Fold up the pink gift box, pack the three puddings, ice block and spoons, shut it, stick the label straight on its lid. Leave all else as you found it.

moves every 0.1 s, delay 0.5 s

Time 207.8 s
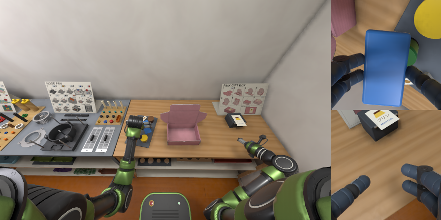C548 R629659328532567567588505453040t500471645i512528647m488528646e559657242 L466674363536578552413548490050t500533645i512466647m488466646e450655259 E500548

L514497496498480486500
L514497496498480486500
L514497496497480487500
L514498497497481486500
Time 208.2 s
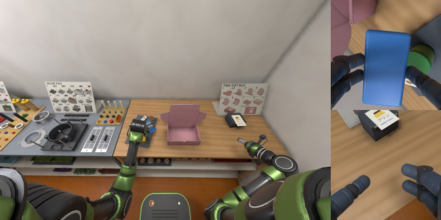C548 R629659328532567567588505453040t500471645i512528647m488528646e559657242 L473673363535568564426562475050t500533645i512466647m488466646e450656254 E500548

L514498497497480486500
L513498497497480486500
L513497497497480487500
L514497497498480487500
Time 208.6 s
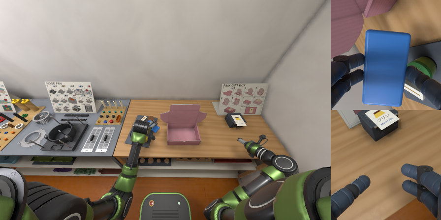C548 R629659328532567567588505453040t500471645i512528647m488528646e559657242 L478672362530564571445572458050t500533645i512466647m488466646e450656253 E500548

L514497497498480486500
L514497497498480486500
L513497497497480486500
L513497497497480486500
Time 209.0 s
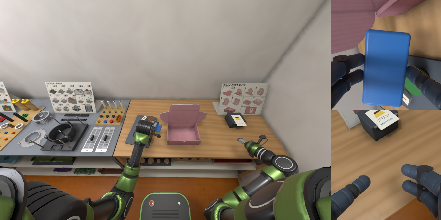C548 R629659328532567567588505453040t500471645i512528647m488528646e559657242 L482671362522562575469577445050t500533645i512466647m488466646e451656254 E500548

L514497497497480486500
L514497497498480486500
L514497497498480487500
L514497496498480487500
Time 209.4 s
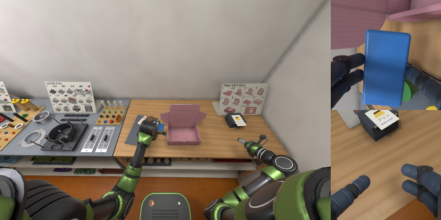C548 R629659328532567567588505453040t500471645i512528647m488528646e559657242 L487671361514561578495579439050t500533645i512466647m488466646e452656254 E500548

L514496497497480486500
L514496497497480486500
L513496498498480486500
L513497497498480486500
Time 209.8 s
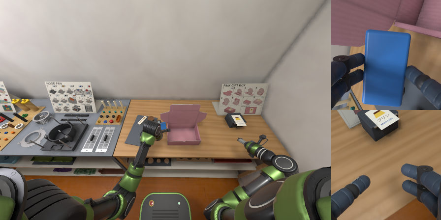C548 R629659328532567567588505453040t500471645i512528647m488528646e559657242 L492670361505562578522576438050t500533645i512466647m488466646e453656255 E500548

L514497497498480486500
L514497497497480486500
L515498498496480487500
L515499498495481487500
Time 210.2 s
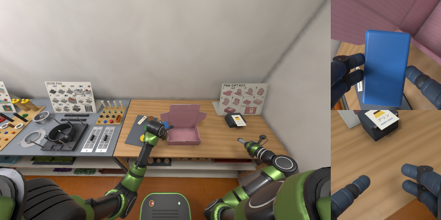C548 R629659328532567567588505453040t500471645i512528647m488528646e559657242 L496669360496565576548568445050t500533645i512466647m488466646e455656256 E500548

L517500499494481487500
L518501500493481486500
L519503500491482486500
L520504501489483486500
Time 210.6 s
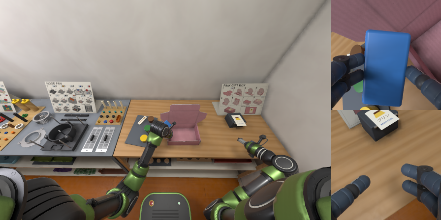C548 R629659328532567567588505453040t500471645i512528647m488528646e559657242 L501668360489568573570557457050t500533645i512466647m488466646e456655257 E500548

L521506501487484487500
L522507502486485487500
L523508503485486487500
L523509503484487487500
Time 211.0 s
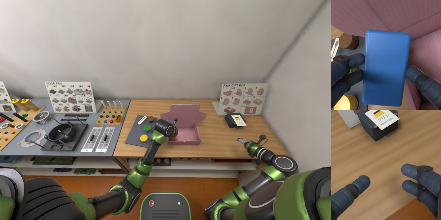C548 R629659328532567567588505453040t500471645i512528647m488528646e559657242 L507669359484575564586543471050t500533645i512466647m488466646e459654260 E500548

L523510504483488487500
L523511504483489487500
L521510504485490488500
L517508502487491490500
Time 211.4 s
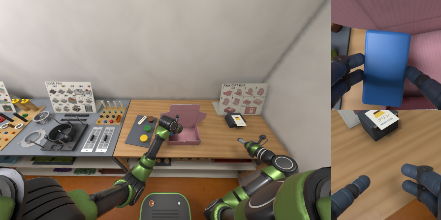C548 R629659328532567567588505453040t500471645i512528647m488528646e559657242 L514672360486586549595525484050t500533645i512466647m488466646e463652266 E500548

L512505501491493493500
hold
hold
hold
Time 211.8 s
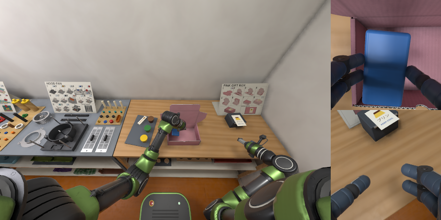C548 R629659328532567567588505453040t500471645i512528647m488528646e559657242 L523676361494595530599508494050t500533645i512466647m488466647e467649274 E500548

L499499499
hold
hold
hold
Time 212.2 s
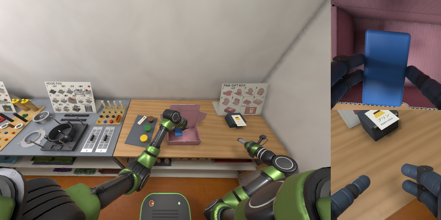C548 R629659328531567567588505453040t500471645i512528647m488528646e559657242 L527678361499598520600501501050t500533645i512466647m488466647e468647278 E500548

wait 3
L498513499
L498528499
L498542499
L498545500t500490499i500511498m500509498
L498542499
L498536499
L499528499
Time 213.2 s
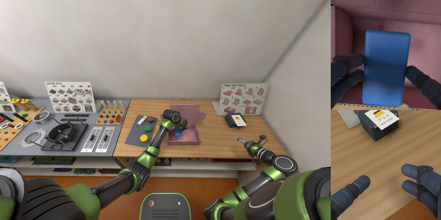C548 R629659328531567567588505453040t500471645i512528647m488528646e559657242 L527680362499598520600501501050t500533645i512466647m488466647e468647278 E500548

L499520499
L499512499
hold
hold
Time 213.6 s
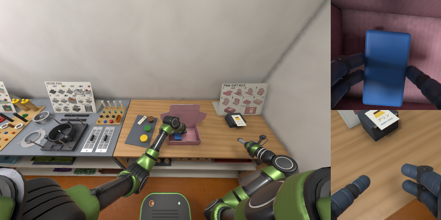C548 R629659328531567567588505453040t500471645i512528647m488528646e559657242 L527695362499598519600501501050t500534646i512466647m488466646e467648276 E500548

hold
L499500499t500494499i500505499m500504499
L499499499t500499500i500500501m500500501
L499498499t500502500i500498500m500498500
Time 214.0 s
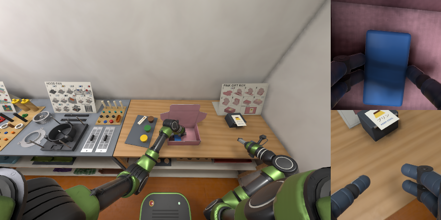C548 R629659328531567567588505453040t500471645i512528647m488528646e559657242 L527702362499598520600501501050t500534646i512466647m488466646e467648275 E500548

L499496499t500503500i500497500m500497500
L499487499t500504500i500497500m500496500
L499477499t500504500i500497500
L500468499
L499464499
L499457499
L495453499501500499500
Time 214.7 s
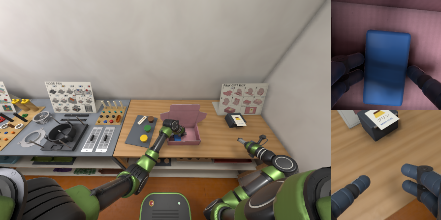C548 R629659328531567567588505453040t500471645i512528647m488528646e559657242 L526701362499598520600501501055t500536646i512464647m488464646e467648275 E500548

L480456500506502497500
L462466500511504495500
L446477501515505494500
L438484502517506493500
